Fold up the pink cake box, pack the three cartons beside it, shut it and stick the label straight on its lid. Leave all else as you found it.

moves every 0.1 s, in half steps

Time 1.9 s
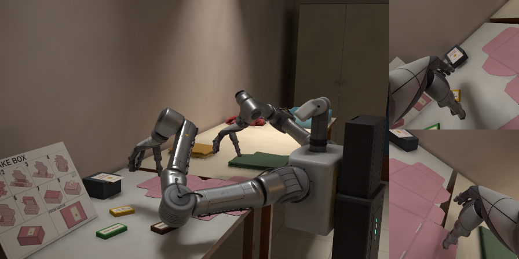C511 R539628764500600500416500554104t509490633i525612635m507613635r489613631e611599817 L460624674500600500584500445104t509510633i525388635m507387635r489387631e490627590

R502498501 L503498499
R502496501 L503496499
R503492499e500496500 L502490501e499494504
R503484499e500488500 L502482501e499486504
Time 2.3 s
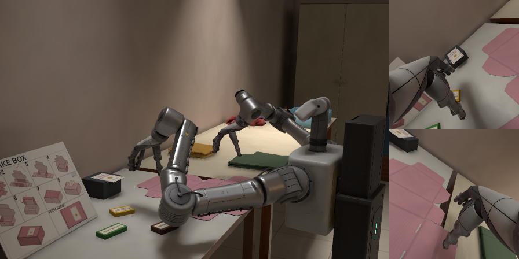C511 R539627764500600500416500554104t509490633i525612635m507613635r489613631e611598817 L460623674500600500584500445104t509510633i525388635m507387635r489387631e490626590

R503476499e499480502 L503476499e499480504
R503470499e499472502 L503470499e499474502
R503464499e499468502 L504464501e499466502
R504458501e500464500 L504456501e499462504
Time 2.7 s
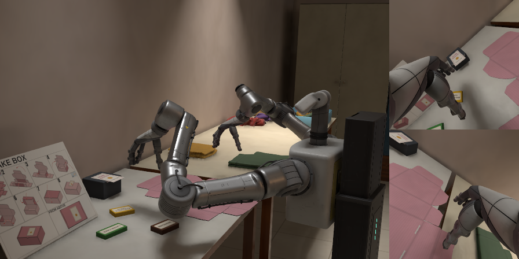C511 R539620764500600500416500554104t509490633i525612635m507613635r489613631e611592817 L460616674500600500584500445104t509510633i525388635m507387635r489387631e490620590

R502450501e498460499 L503450499e497458507
R502452501e498460499 L503452499e498460506
R503456499e498462499 L502456501e499460504
R503460499e500464500 L502458501e499462504
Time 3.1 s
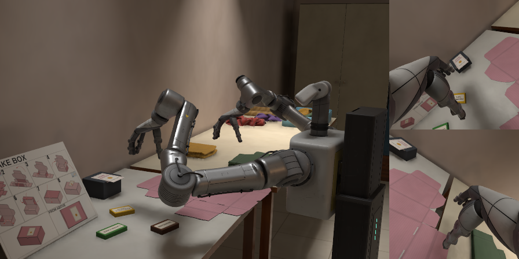C511 R539610764500600500416500554104t509490633i525612635m507613635r489613631e611583817 L460607674500600500584500445104t509510633i525388635m507387635r489387631e490611590

R503466499e500468500 L502464501e499468504
R502468501e499470502 L503466499e499470504
R502462501e499466502 L503462499e499466502
R503458499e499462502 L504456500e499462502
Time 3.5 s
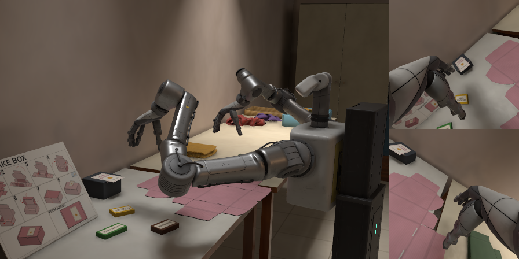C511 R539602764500600500416500554104t509490633i525612635m507613635r489613631e611575817 L460599674500600500584500445104t509510633i525388635m507387635r489387631e490603590

R504456500e500460500 L504456501e499460504
R504458500e500462500 L502458501e499460504
R502464501e499466502 L502464501e499466502
R502460501e497464501 L503460499e499462502
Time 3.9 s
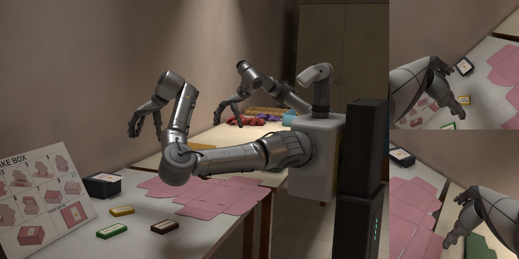C511 R539594764500600500416500554104t509490633i525612635m507613635r489613631e611567817 L460590674500600500584500445104t509510633i525388635m507387635r489387631e490595590

R503454499e498458499 L503454499e499458504
R503456499e498460499 L504454500e499460504
R503458499e499464502 L504458500e499462504
R502456501e500462500 L502454501e499458504
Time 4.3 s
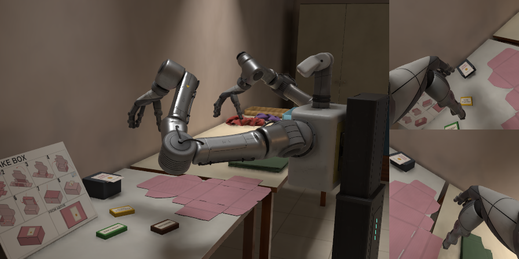C511 R539585764500600500416500554104t509490633i525612635m507613635r489613631e611558817 L460581674500600500584500445104t509510633i525388635m507387635r489387631e490585590

R502464501e500466500 L502462501e499466504
R504464500e499468502 L503464499e499468504
R504458500e497464501 L503458499e499462504
R503452499e498458499 L504452501e499456504
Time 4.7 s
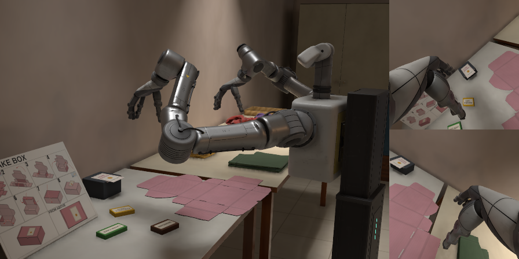C511 R539576764500600500416500554104t509490633i525612635m507613635r489613631e611549817 L460572674500600500584500445104t509510633i525388635m507387635r489387631e490577590

R503460499e500462500 L504458501e499462504
R502462501e500466500 L503462499e499466504
R502466501e499470502 L503464499e499468502
R502462501e499466502 L503460499e499464504
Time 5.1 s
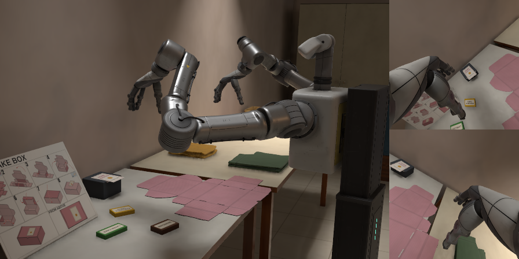C511 R539568764500600500416500554104t509490633i525612635m507613635r489613631e611541817 L460565674500600500584500445104t509510633i525388635m507387635r489387631e490569590

R504458500e500462500 L504456501e499460504
R504462500e500464500 L504462501e499464504
R504462500e497466501 L504462500e499468504
R502458501e497462501 L503456499e499462504
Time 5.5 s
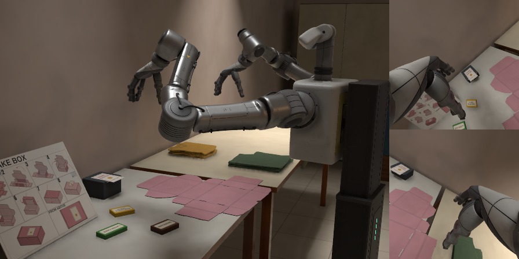C511 R539560764500600500416500554104t509490633i525612635m507613635r489613631e611533817 L460556674500600500584500445104t509510633i525388635m507387635r489387631e490561590

R502454501e498458499 L503454499e499458504
R503456499e500460500 L503456499e499460504
R503460499e498464499 L504460500e499464504
R504462500e497468501 L504462501e499466504
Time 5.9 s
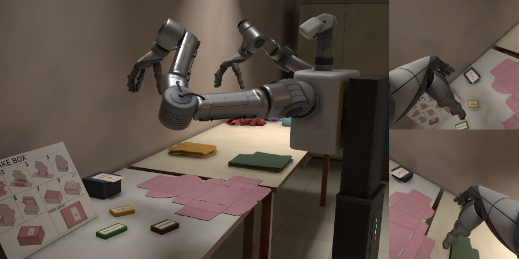C511 R539551764500600500416500554104t509490633i525612635m507613635r489613631e611524817 L460547674500600500584500445104t509510633i525388635m507387635r489387631e490552590

R504458501e499462502 L502458501e499460504
R502456501e500458500 L502456501e499458502
R503460499e500462500 L504460500e499462502
R504468500e499470502 L504466500e499470504
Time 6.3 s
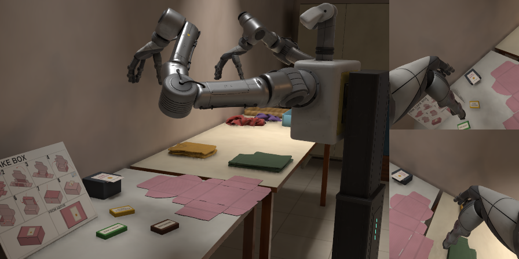C511 R539543764500600500416500554104t509490633i525612635m507613635r489613631e611515817 L460539674500600500584500445104t509510633i525388635m507387635r489387631e490543590

R504474500e499474502 L503472499e499474502
R503482499e497482501 L502480501e499482502
R503490499 L503490499e499492504
R502494501
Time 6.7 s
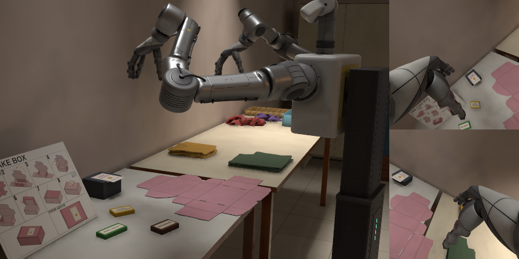C511 R539540764500600500416500554104t509490633i525612635m507613635r489613631e611511817 L460536674500600500584500445104t509510633i525388635m507387635r489387631e490539589

hold
hold
hold
B497501502
B488505508
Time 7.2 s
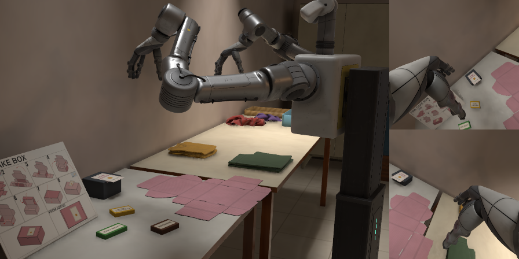C511 R539540764500600500416500554104t509490633i525612635m507613635r489613631e611511817 L460536674500600500584500446104t509510633i525388635m507387635r489387631e491539589

L505496498 B474510516
B461515524
B451519530
B446521533
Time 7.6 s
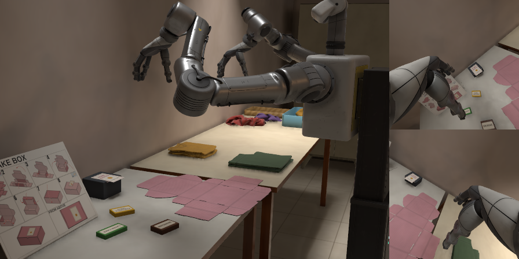C511 R542540749500600500413500550104t509490633i525612635m507613635r489613631e611510802 L467536655500600499587499450104t509510633i525388635m507387635r489387631e506538566

B446520533
B452518530
B463514524
B476509516
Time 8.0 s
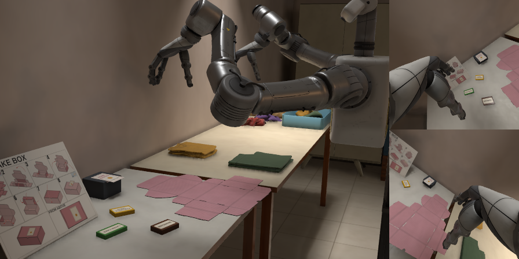C511 R550539718500600501409500541104t509490633i525612635m507613635r489613631e613511783 L486535617500600501591500459104t509510633i525388635m507387635r489387631e528539539

B490504507
hold
hold
hold
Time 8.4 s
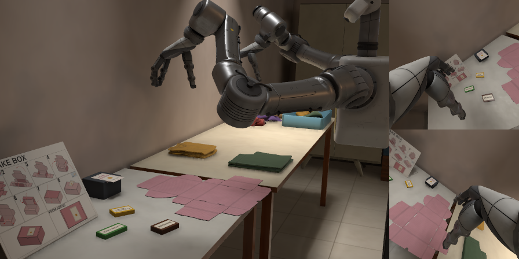C511 R549540717500600500408500540104t509490633i525612635m507613635r489613631e613511780 L486536615500600500592500460104t509510633i525388635m507387635r489387631e531539536

hold
hold
hold
hold
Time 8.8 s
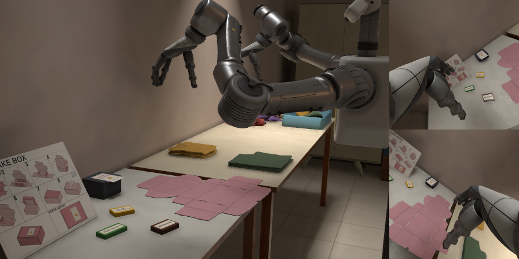C511 R551539715500600500408500540104t509490633i525612635m507613635r489613631e612510780 L487536613500600500592500460104t509510633i525388635m507387635r489387631e531538535

hold
hold
hold
R507500494497500501500
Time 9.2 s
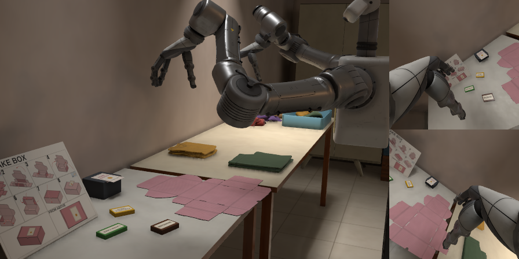C511 R550540716500600500408500540104t509490633i525612635m507613635r489613631e612511780 L487536614500600500592500460104t509510633i525388635m507387635r489387631e531538536

R506506483488500498500
R508514469476502495500e497514501
R509522454462506492500e502516505
R515524437449508487500e503526508
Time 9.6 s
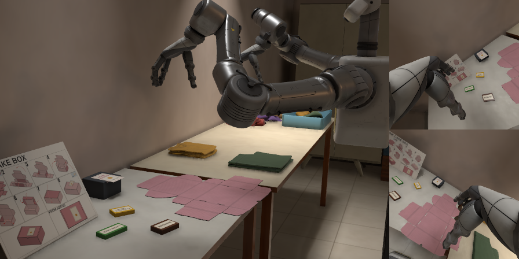C511 R551543709503599484409510541104t509490633i525612635m507613635r489613631e612513781 L487536614500600500592500460104t509510633i525388635m507387635r489387631e531538536

R519518422434512481500e503534508
R523508410422520475500e505538508
R524492404410530466500e505546508
R517472404399538455500e507554509
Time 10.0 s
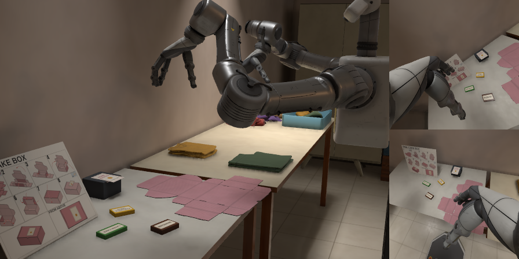C511 R556544688513574434420548537104t509490633i525612635m507613635r489613631e613520782 L487536614500600500592500460104t509510633i525388635m507387635r489387631e531538536

R505448414392548442500e511556511
R486428435385556426500e515564512
R460416464379564413500e515566510
R428414503378570400500e522574510
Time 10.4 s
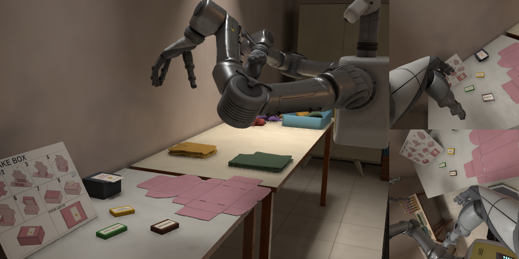C511 R552527671495496400469595498104t509490633i525612635m507613635r489613631e616531784 L487536614500600500592500460104t509510633i525388635m507387635r489387631e531539536

R397430546376572387500e521576506
R372464590373572377500e526576506
R357510628372572370500e532572506
R359566656371572367500e532578501
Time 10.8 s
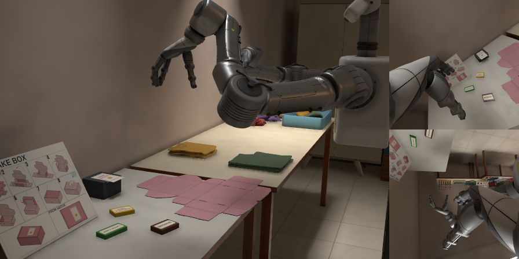C511 R522517690423460450523555420104t509490633i525612635m506613635r489613631e621545786 L487536614500600500592500460104t509510633i525388635m507387635r489387631e531539536

R377618671370574369500e536572501
R406664674374574375500e537574497
R443700667380574382500e540570496
R483718652390576390500e540560496
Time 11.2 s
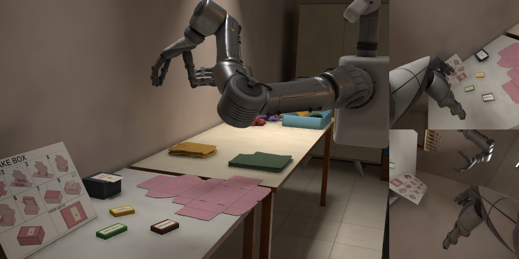C511 R500552728406532508479460411104t509490633i525612635m506613635r489613631e629558786 L487536614500600500592500460104t509510633i525388635m507387635r489387631e531538535

R519730640402578398500e543556495
R554730628420578406500e544548496
R582722621439574413500e544540496
R604702610459566422500e542532497
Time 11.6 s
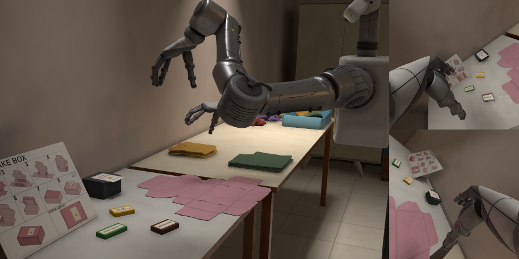C511 R511603756458590508412461472104t509490633i525612635m506613635r489613631e639568785 L487536614500600500592500460104t509510633i525388635m507387635r489387631e531538535

R613674596474554432500e537526497
R614644584484544440500e532516499
R603610567491532450500e524512498
R587578548495524462500e518510498
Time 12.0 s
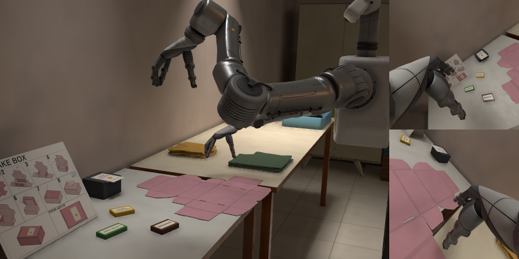C511 R536636774502600500400502507104t509490633i525612635m506613635r489613631e648572785 L487536614500600500592500460104t509510633i525388635m507387635r489387631e531538536

R561550530497516473500e511508498
R533522515
R511506504500502494500
hold
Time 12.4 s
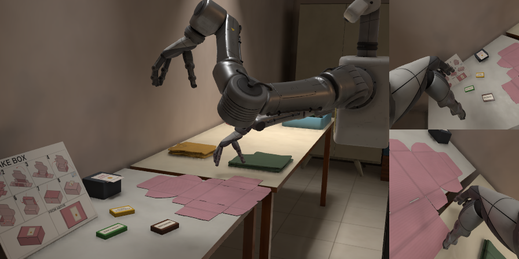C511 R545643778514599498402514514104t509490633i525612635m506613635r489613631e650573785 L487536614500600500592500460104t509510633i525388635m507387635r489387631e531538536

hold
R503498499
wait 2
R503496499
R503496497
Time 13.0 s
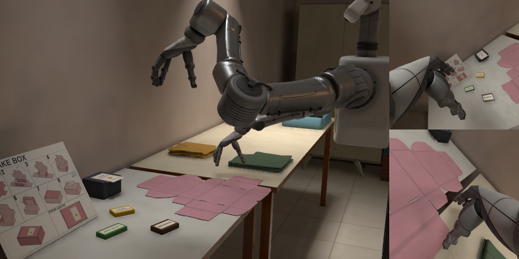C511 R545642778514599498402515514104t509490633i525612635m506613635r489613631e650573785 L487536614500600500592500460104t509510633i525388635m507387635r489387631e531538536

hold
R503498499
hold
L502500501t500499500i500501500m500501500r500501500
L503530520500504500500t500497501r500502500e500500500
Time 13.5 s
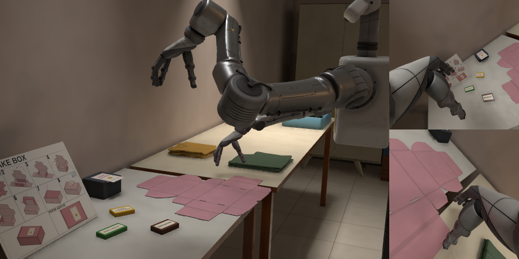C511 R545642778514599498402515514104t509490633i525612635m506613635r489613631e650573785 L487536615500600500592500460104t509509633i525389635m507388635r489387631e531539536

L504566544499508497500t500487503i500507502m500505500r500505500e499510504
L506586558497512497500t500497500i500503500m500502500r500502500e490536520
L506592562499514497500t500498500i500503500r500504500
L507594560499512497500t499488501i500508501m500504500r500503500
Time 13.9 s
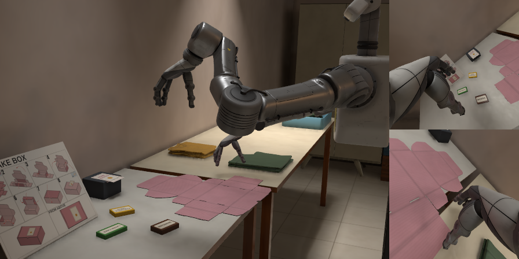C511 R545642778514599498402515514104t509490633i525612635m506613635r489613631e650573785 L488555627503600498588497452095t510503635i525394636m506391635r489392631e530545539

L505590560499512497500t500501499i500501500m500503500r500502500
L507590560499512497500t500501499i500502500m500505500r500504500
R503498499 L507588560499512497500t499503499i500499499m500502500r500505500
L505588560499512497500t500485501i500508501m500506500r500505500
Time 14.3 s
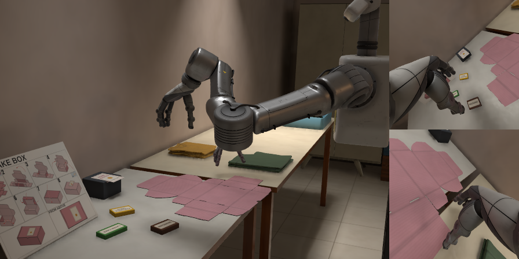C511 R545642778514599498402514514104t509490633i525612635m506613635r489613631e650573785 L489575641505600496583494444088t510500634i525397636m506396635r489397631e527557547

L505590560499512497500t500500499i500500499m500502500r500501500
L507590560499512497500t500501499i500501499m500504500r500503500
L505590560499512497500t500502499i500501499m500505500r500504500
L505590560499512497500t501497500i500505500r500505500
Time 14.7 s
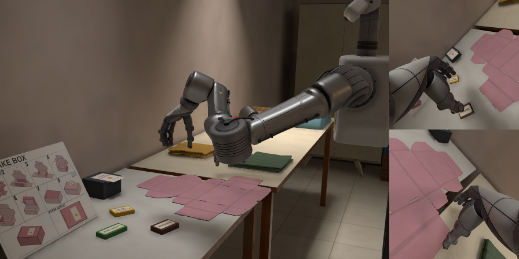C511 R545642778514599498402515514104t509490633i525612635m506613635r489613631e650573785 L489595654507600494577490437079t511497634i525401635m506402635r489401631e527568557

L506590558498512499500t500497500i500503500m500501500r500504500
L506590558498512499500t501484500i500510501m500504500r500504500
L503590559499512497500t500499500i500502500m500503500r500502500
L503588559499510497500t500499500i500504500m500505500r500504500
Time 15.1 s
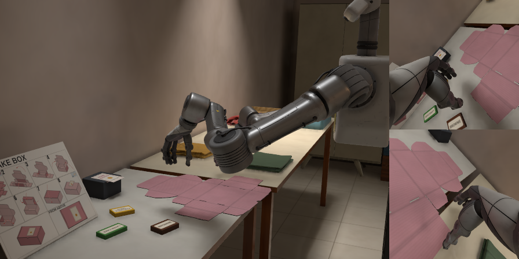C511 R545642778514599498402514514104t509490633i525612635m506613635r489613631e650573785 L490615667509599491571487431067t512489634i525407636m506405635r489405631e528578568

L505590560501510498500t500497500m500501500r500505500
L504592551500510500500t501482498i499509499m500504499r500505500
L503596537500508500500t500501500i500501500m500502500r500501500
L502596518t499503500i500502500m500505500r500503500
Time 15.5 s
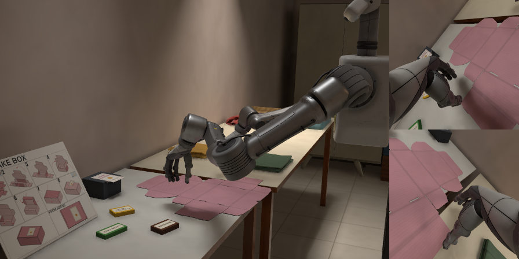C511 R545643778514599498402514514104t509490633i525612635m506613635r489613631e650573785 L491635678510599489566485426057t513483634i524412635m506409635r489410631e531586579

L501594503t499504500i501501500m500505500r500504500e520536514
L500566496502500501500t500499500i500501500m500501500
L500534496t501487499i500507500m500502500
L499510497t500499500i500501500m500500501
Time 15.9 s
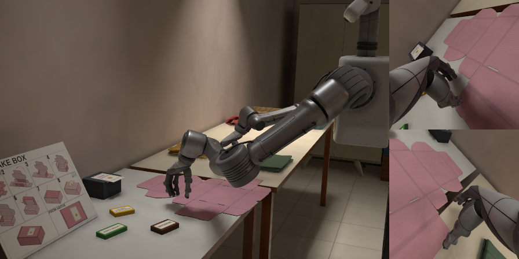C511 R545642778514599498402514514104t509490633i525612635m506613635r489613631e650573785 L491648678510599489566486426048t514479634i525416635m506413635r489414631e535592581

Lm500502500
hold
hold
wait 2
L501496496
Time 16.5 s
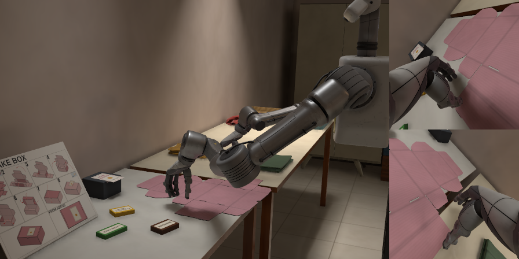C511 R545642778514599498402514514104t509490633i525612635m506613635r489613631e650573785 L491648678509599490566486426053t513483634i525414635m506414635r489414631e535592581

L502496494
hold
hold
hold
R501502498t500502501i500498501m500497500r500497500 L508522497
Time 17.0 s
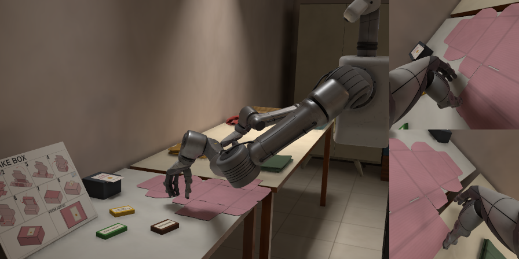C511 R545642778514599498402514514104t509490633i525612635m506613635r489613631e650573785 L491648677509599490566486426053t513483634i525414635m506414635r489414631e535592580

R501506496t500508502i500496501r500495500 L517546496
R503508497t500501500i500499500m500499500r500499500 L519550496
R503508497t500502500i500499499m500497500r500498500 L519536496
R501508496t500503500m500495500r500496500 L526518495
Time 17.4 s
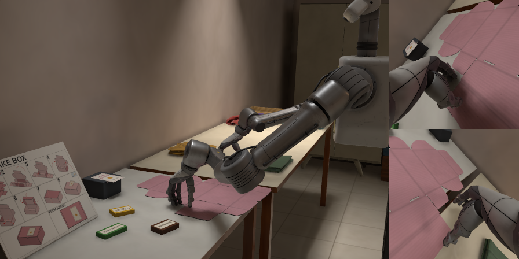C511 R545644778514599498402514514098t509494634i525605637m506610635r489610631e650574785 L494657677509599490566486426053t513483634i525414635m506414635r489414631e539597581

R501508496t501504500i500501499m500495500r500495500 L538506491500498500500
R503508497t501503500i500499498m500495500r500495500 L540498474500496500500
R503508497t500503500i501498498m500495500r500495500 L536498456500494500500
R501506496t501503500i501503499m500495500r500495500 L530500443500494500500i500501500
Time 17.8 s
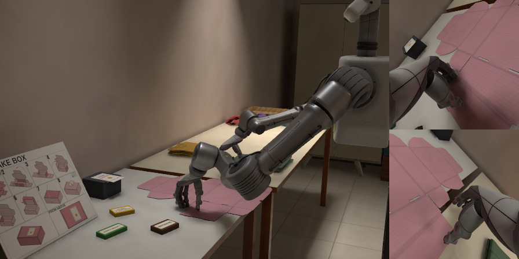C511 R545647778514599498402515514088t510499634i525601636m506603635r489603631e650575784 L502657672509599490568486428054t513483634i525413635m506414635r489414631e542600574

R501506496t501503500i500511499m500495500r500495500 L528500438500494500500
R501508496501500503500t501503500m500496500r500496500 L524500436500494500500
R501508496t501503500m500495500r500496500 L524500436499494497500
R504508495t501503500m500496500r500496500 L525500435499494497500e515492444
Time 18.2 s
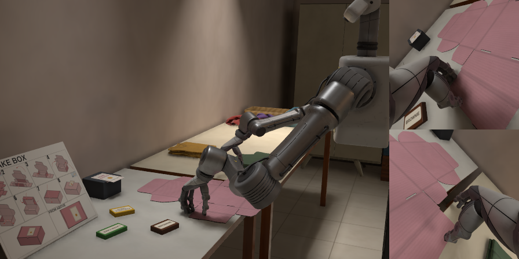C511 R545649777513599498402513514086t511503634i525612635m506597635r489597631e650577783 L507657659510599491571486431054t513484634i525414635m506414635r489414631e548601561

R504508495t501503500m500495500r500496500 L524500436500496500500i500502500
R501508496t501503500m500496500r500496500 L526500437500496500500
R501508498t501503500m500496500r500496500 L526500437498494499500
R503508499t501504500m500496500r500496500 L524500436498494499500
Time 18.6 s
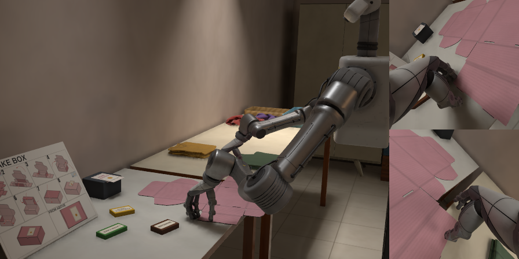C511 R546651777513599498402514514079t511507634i525612635m506591635r489592631e650578783 L512657646510599491574487434053t513484634i525415635m506414635r489414631e553600549

R503508497t501505500m500496500r500495500 L523500440501494498500
R501508496m500496500r500496500 L519500456
R501512496t501504500m500497500r500497500 L511492472498498499500t500502500i500499500m500499500r500498500
R505522493t501504500 L497458486t499503500i500497500m500498500r500497500
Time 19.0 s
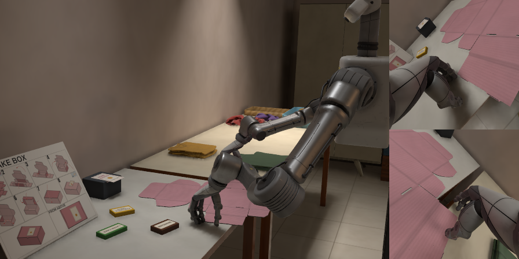C511 R546654776513599498402513514072t512512634i525612635m506587635r489587631e650580782 L516657636511599491576486436053t513484634i525415635m506414635r489414631e558598540

R508528486 L490430498499502502500t500502500i500498500m500499500r500498500
R512520479t500504500i500495502m500498500r500506500 L512446513501512509500t499504500i500495500m500496500r500496500
R517506472500498500500t501516498i500487503m500494499 L541482526500522517500t500501500i500498500m500499500r500499500
R521498463500496500500t500501500i500496500m501500500r500498500 L557502535498528521500t499504500i500496500m500496500r500496500
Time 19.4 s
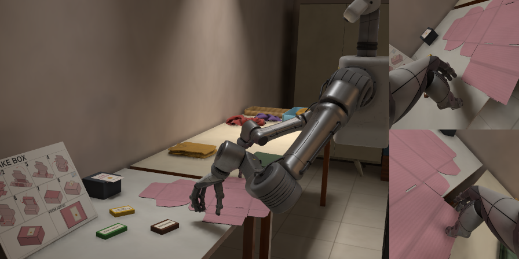C511 R548658773513599498402513514060t513519634i525606637m506584635r489591631e652583780 L518647638503600491571491430061t512487634i525410635m506411635r489410631e556595539

R519498456500494500500i500498499m500502500 L561504536498530521500t500501500i500499500m500499500r500499500
R510498450500494500500i500498498 L557506535500530522500t499504500i500496500m500495500r500496500e513518511
R506498445500494500500i500493499 L556506534500530522500t500501500i500499500m500499500r500499500
R504500444500494500500i500491500 L556506532501530520500t499504500i500496500m500496500r500496500
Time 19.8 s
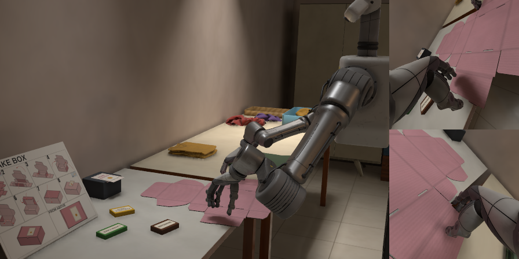C511 R550658764513599499401513510061t513516634i524601635m506586635r489586631e654585779 L529648645487599491557500418066t512490634i525408635m506407635r489407631e559600541

R506500440498494499500i502490500 L558506533501528520500t500502500i500499500m500499500r500499500
R508500441501492498500i501489500 L558508533500528522500t499505500i500496500m500495500r500496500
R507500443500492500500t501511499i500495500m500497500 L556506532500530522500t500502500i500499500m500498500r500499500
R504498444498494499500t502526495i500490500m500492499 L554506531498530521500t499504500i500496500m500496500r500496500
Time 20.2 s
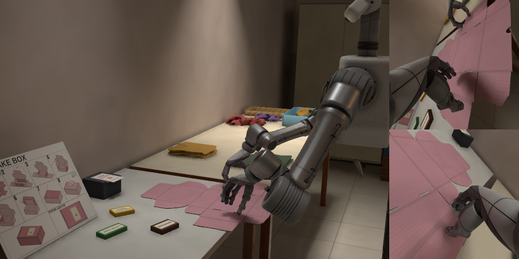C511 R551658750513599500401513505052t513518634i524588635m506585635r489586631e653589777 L541650654468595496535508407074t511494634i525404635m506403635r489404631e564605544

R504498446498494499500t500498500i501498500m501500500 L556508532499528519500t500502500i500498500m500498500r500498500
R505498446500494500500i501499500m500503500 L556508532501528520500t499505500i500495500m500495500r500495500e506516517
R507500449500494500500e486512491 L554506531501530520500t500502500i500498500m500498500r500498500
R503500463i501502500 L554506531500530522500t499505500i500495500m500496500r500495500
